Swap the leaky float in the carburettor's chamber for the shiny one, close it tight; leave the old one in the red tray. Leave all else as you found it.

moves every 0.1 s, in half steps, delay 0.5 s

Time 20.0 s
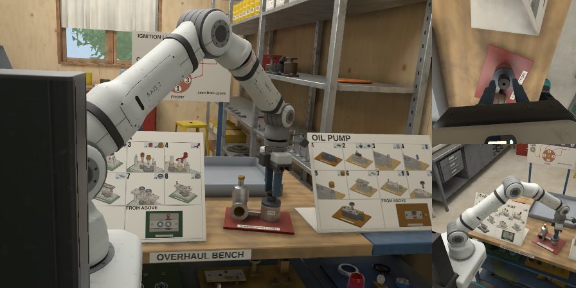C512 R545597525500600500536500407037e492488466

R500500500
hold
hold
hold
R500500500500458500500
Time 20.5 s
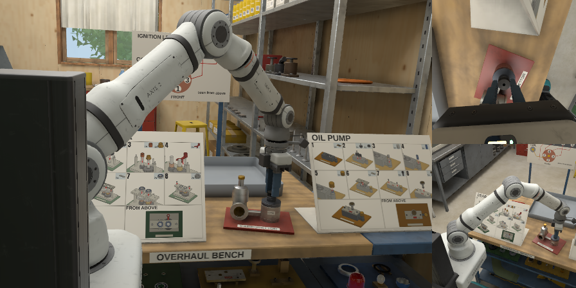C512 R545597525500600500536500407026e492489466

R500500500500416500500
R500500500500396500500
R500500500500396500500
R500500500500396502500
R500500500500396502500
R500500500500394502500
R500500500500394502500
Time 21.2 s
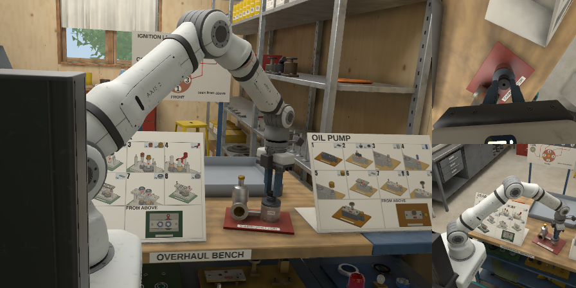C512 R545597525500600500574500433025e492488466

R500500500500396502500
R500500500500396502500
R500500500500396502500
R500500500500394502500
R500500500500394502500
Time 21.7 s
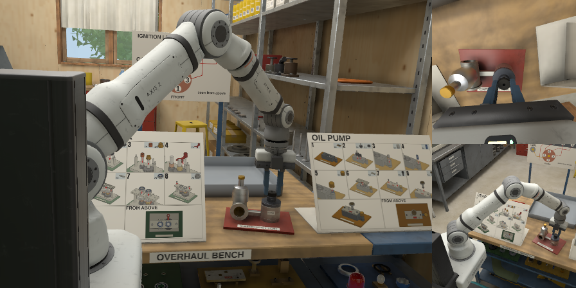C512 R545597525501600500598499521025e492488466

R500500500498396502500
R500500500498396502500
R500500500498394502500
R500500500500394500500
R500500500500402500510
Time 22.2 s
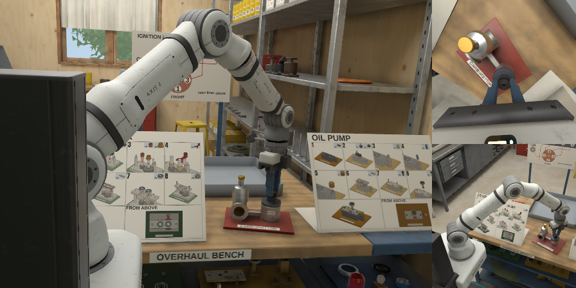C512 R545597525501600500541499591025e492488466

R500500500500438500507
R500500500500476500500
hold
R500500500500508500500
R500500500500546500500
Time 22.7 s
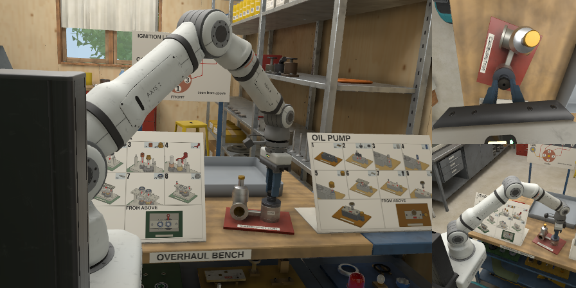C512 R545597525500600500452500588025e492488466

R500500500500588500500
R500498500500612500500
R500498500500616500500
R500500500500616500500
R500500500498616498500
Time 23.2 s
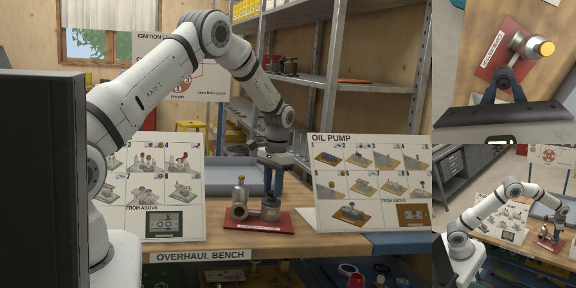C512 R545597525500600500454500589032e492488466

R500500498498618498500
R498500500500618500500
R500500500500616500500
R500500500500616500500
R500500500500616498500
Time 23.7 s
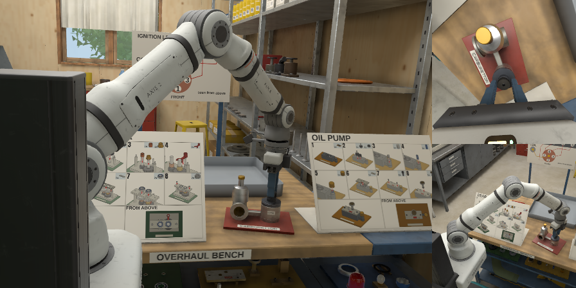C512 R545597525500600500551500586032e492489466

R500500500500616498500
R500500500500616500500
R500500500500616500500
R500500498500618500500
R500498500500618500500
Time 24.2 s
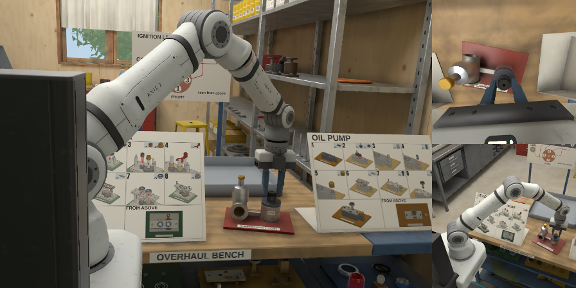C512 R545597525500600500600500499032e492488466

R500500500500616500500
R500500500500616498500
R500500500500616498500
R500498500500616500500
R500500500500616500500
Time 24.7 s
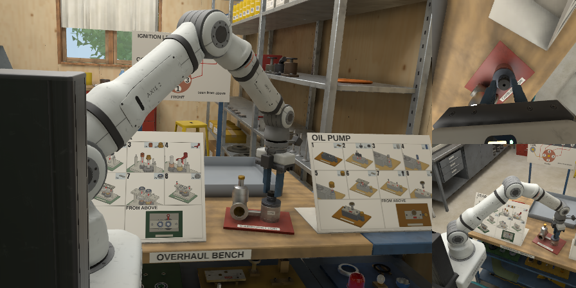C512 R545597525500600500549500413032e492489466

R500500500500616500500
R498500500500616498500
R500500498500618498500
R500500500500618500500
R500500500500616500500
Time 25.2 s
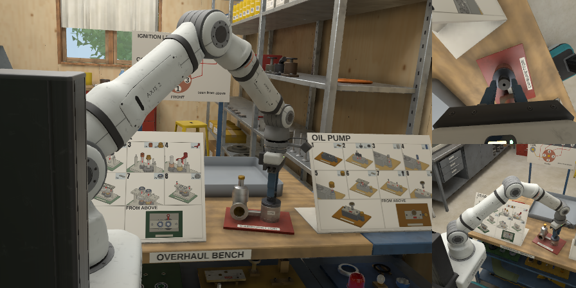C512 R545597525500600500449500414032e492489466

R500500500500616498500
R500500500500608498500
R500498500500570500500
R500500500500528500500
hold
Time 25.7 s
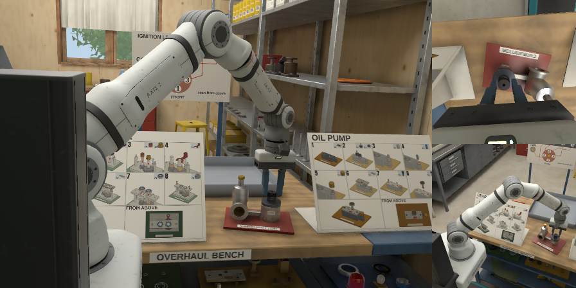C512 R545597525500600500400500501032e492489467

R500500500500500500489
hold
hold
hold
hold
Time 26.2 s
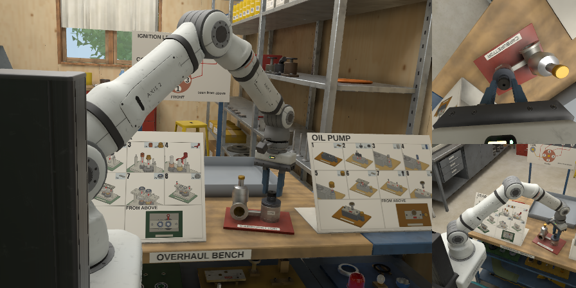C512 R545597525500600500414500551032e492489467

hold
R500500500500452500500
R500498500500406500500
R500498500500386500500
R500500500500384502500
R500500500500382502500
R500498500500384502500
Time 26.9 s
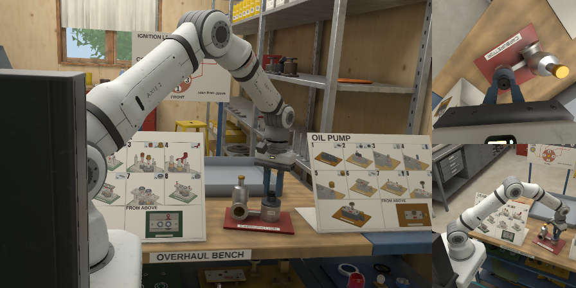C512 R545597525500600500413500549025e492489467

R500498500500384502500
R500498500500384502500
R500498500500382500500
R500500500500382500500
R500500500500384500500
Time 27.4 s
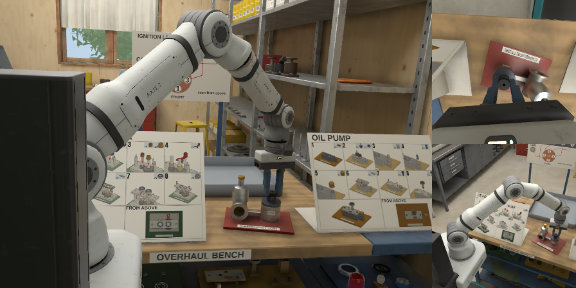C512 R545597525500600500413500450025e492489467

R500498500500384502500
R500498500500384502500
R500498500500382502500
R500500500500382500500
R500500500500384500500
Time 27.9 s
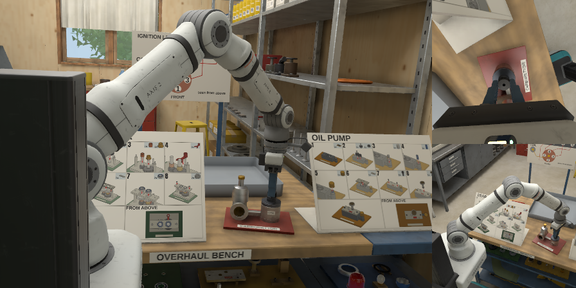C512 R545597525500600500499500400025e492488466

R500500500500384500500
R500500500500384502500
R500500502500382502500
R500500502500382502500
R500500502500384502500
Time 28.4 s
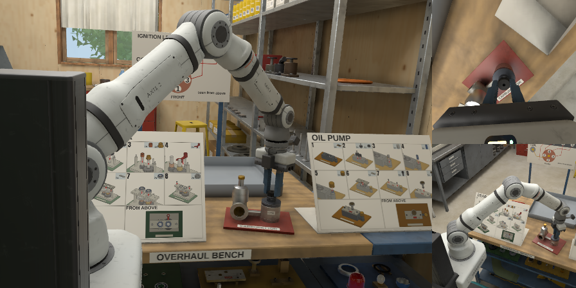C512 R545597525500600500586500449025e492489466

R500500500500384502500
R500500500500384502500
R500500500500382502500
R498500500500382502500
R498500500500384502500
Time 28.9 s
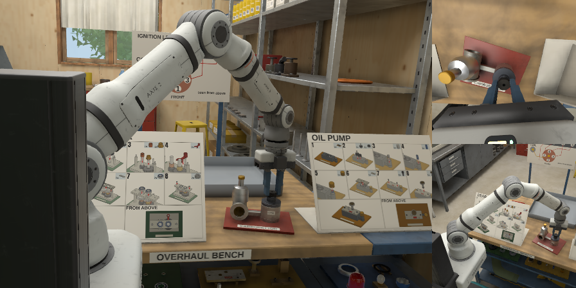C512 R545597525500600500587500549025e492489467

R498500500500384500500
R498500500500390500510
R498500500500430502507
R500500500500472502500
hold
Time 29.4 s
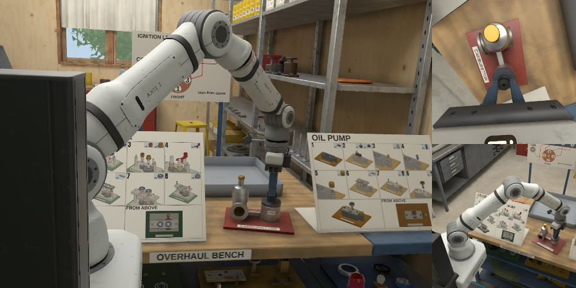C512 R545597525500600500501500600025e492489467

R500498500500508500500
R500498500500548500500
R500500500500588498500
R500500500500612498500
R500500500500616498500
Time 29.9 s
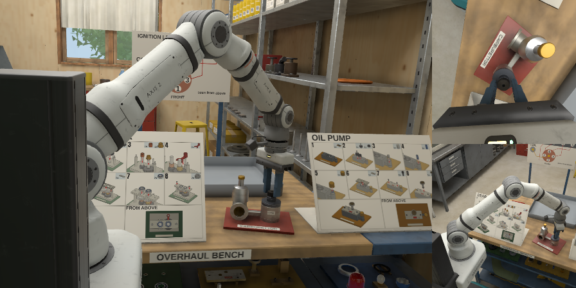C512 R545597525500600500442500581032e492489467

R500498500500616500500
R500500498500616500500
R500500500500618500500
R500500500500618498500
R500500500500616498500
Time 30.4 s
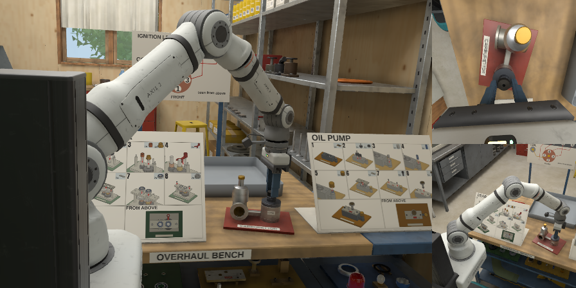C512 R545597525500600500501500600032e492488466

R500500500500616500500
R500498500500616500500
R500500500500616500500
R498500500500616500500
R500500500500616500500
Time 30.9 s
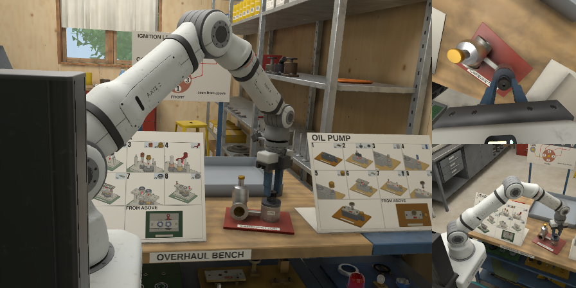C512 R545597525500600500587500549032e492488466

R500500500500616500500
R500500498500618500500
R500500498500618500500
R500498500498616498500
R500498500498616498500
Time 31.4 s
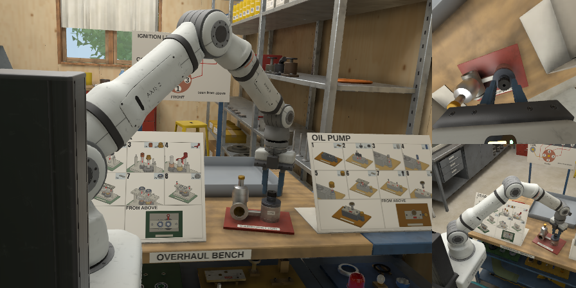C512 R545597525500600500586500450032e492488466

R500500500500616500500
R500500500502616500500
R500500500500616498500
R500498500500616498500
R500500500500616498500
